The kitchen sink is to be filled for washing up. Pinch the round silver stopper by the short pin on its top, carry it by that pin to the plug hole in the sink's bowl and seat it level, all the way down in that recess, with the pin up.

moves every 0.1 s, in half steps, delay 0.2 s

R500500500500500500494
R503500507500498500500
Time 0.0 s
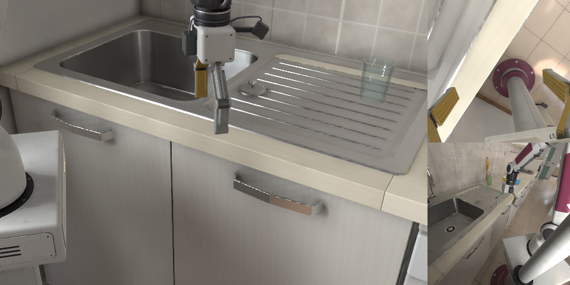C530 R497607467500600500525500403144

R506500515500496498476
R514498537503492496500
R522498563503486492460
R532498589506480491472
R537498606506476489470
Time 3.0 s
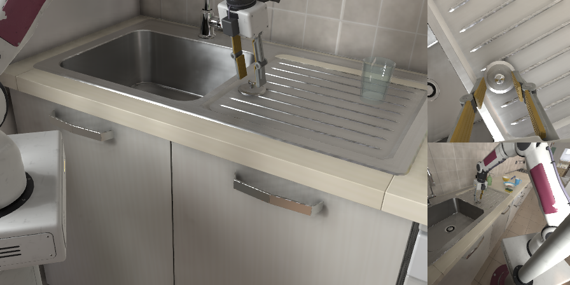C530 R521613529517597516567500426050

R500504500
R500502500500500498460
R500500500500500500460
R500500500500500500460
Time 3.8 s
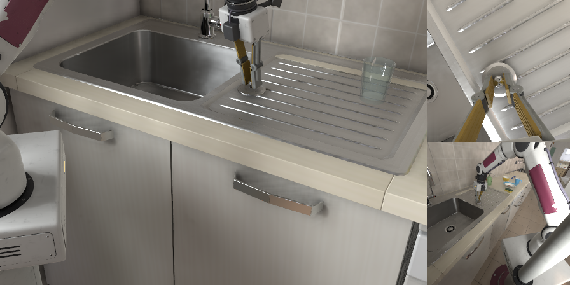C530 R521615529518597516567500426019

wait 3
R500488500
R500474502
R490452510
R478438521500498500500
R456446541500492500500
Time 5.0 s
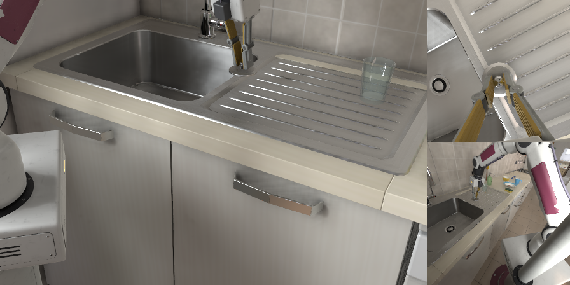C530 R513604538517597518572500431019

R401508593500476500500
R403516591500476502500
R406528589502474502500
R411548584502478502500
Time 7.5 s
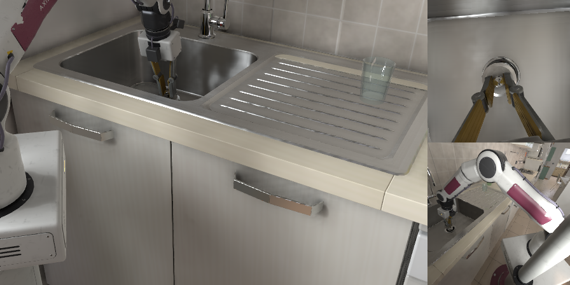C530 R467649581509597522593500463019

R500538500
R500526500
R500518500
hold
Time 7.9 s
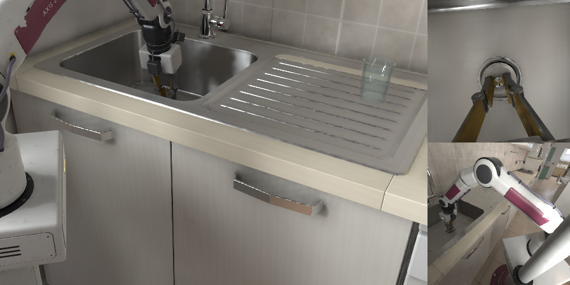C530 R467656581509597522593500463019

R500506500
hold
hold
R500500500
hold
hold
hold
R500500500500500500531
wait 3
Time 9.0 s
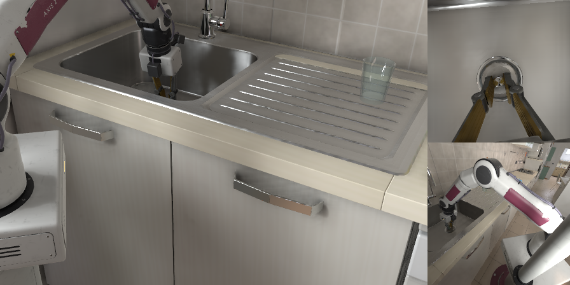C530 R467657581509597522593500463019

hold
hold
R500498500
R498490498
R497474491
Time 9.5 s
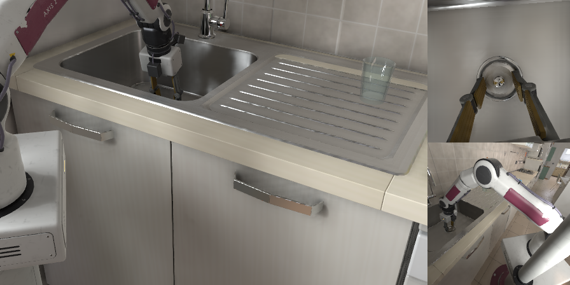C530 R467657581509597522593500463050

R494448485
R492420478
R487398469
R484386461
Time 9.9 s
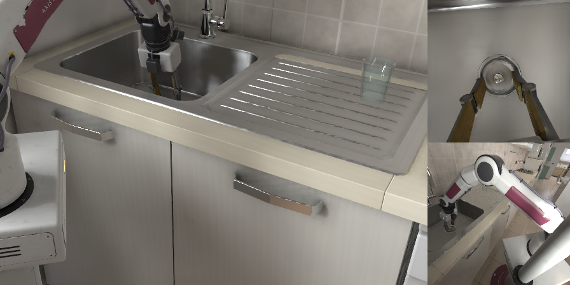C530 R466650579509597522593500463050

R481382454
R480384450
R480392452
R483408457
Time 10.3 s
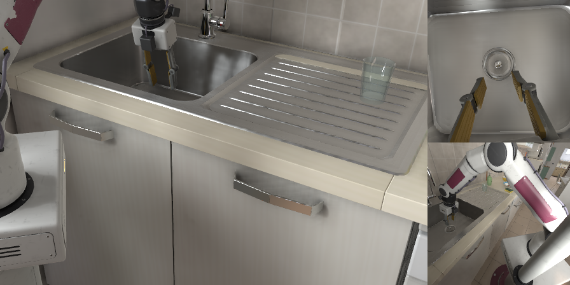C530 R464631572509597523593500463050

R487432467
R492456478
hold
hold
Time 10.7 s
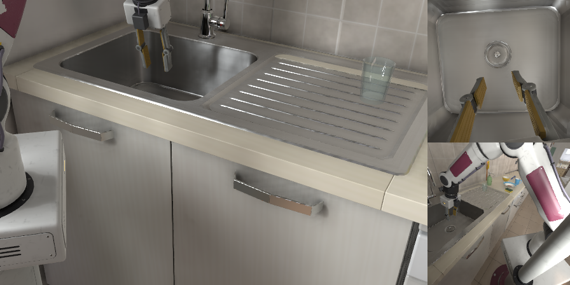C530 R461619566509597523593500463050

hold
hold
hold
hold
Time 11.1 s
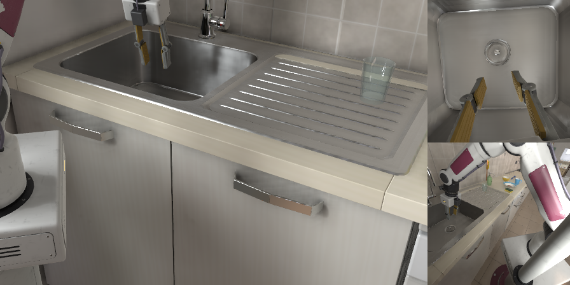C530 R461618565509597522593500463050

hold
hold
hold
hold
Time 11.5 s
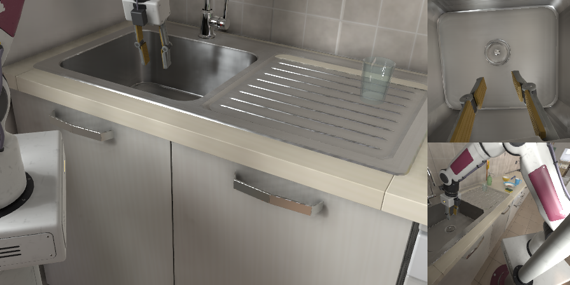C530 R461618565509597522593500463050

hold
hold
hold
hold
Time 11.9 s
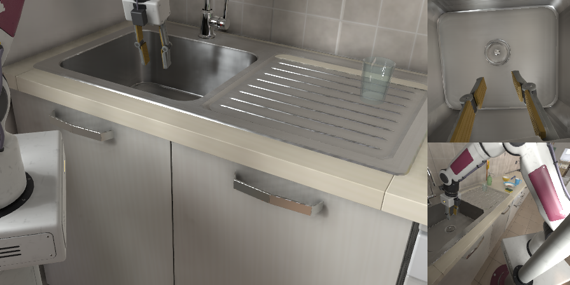C530 R461618565509597522593500463050

done
